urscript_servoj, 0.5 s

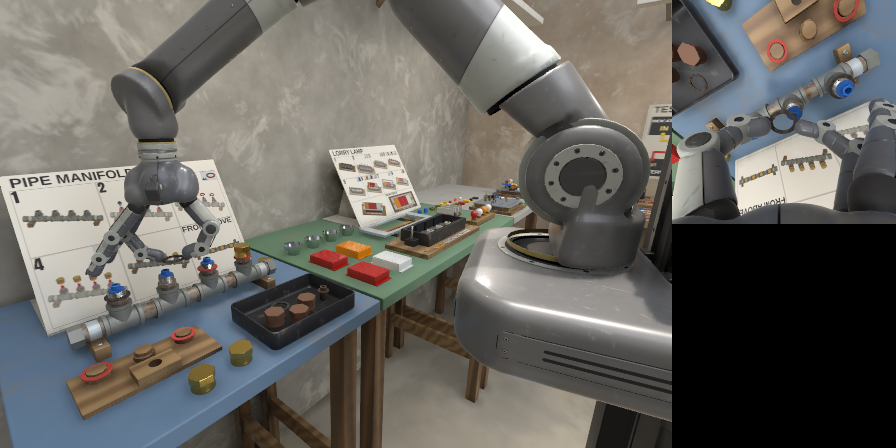R joints -1 36 16 89 -29 66 -41, 651 132 973, 0 0 -100, 73 68 1, 29, tips 0 -28 158, 30 113 166, 0 24 160, -30 113 166. Torso joints 758. Base. Camera 119 510 1199, 45 -85 -27, -88 -47 -1
servoj([-0.0196, 0.6323, 0.2793, 1.5495, -0.5094, 1.1513, -0.7069])
rq_move(207)
set_thumb([0.000, -0.028, 0.158])
set_index([0.030, 0.113, 0.166])
set_middle([0.000, 0.024, 0.160])
set_ring([-0.030, 0.113, 0.166])
set_torso([0.758])
set_base([0.000, 0.000, 0.0000])

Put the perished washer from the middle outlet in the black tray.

servoj([0.2062, 0.4226, 0.3723, 1.9541, -0.4562, 0.9345, -1.1076])
rq_move(232)
set_thumb([0.000, -0.026, 0.157])
set_index([0.030, 0.114, 0.165])
set_middle([0.000, 0.021, 0.159])
set_base([0.000, 0.000, 0.0003])
